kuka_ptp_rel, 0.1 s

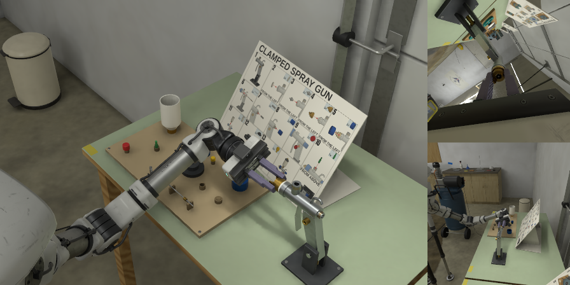R joints -22 47 39 77 -118 -86 90, 778 -230 168, -26 -97 0, 88 -24 40, 24. Torso joints 631. Base. Camera -17 -603 1030, 63 43 -65, 56 -83 -1

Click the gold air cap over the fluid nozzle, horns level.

GRIP(41.2)
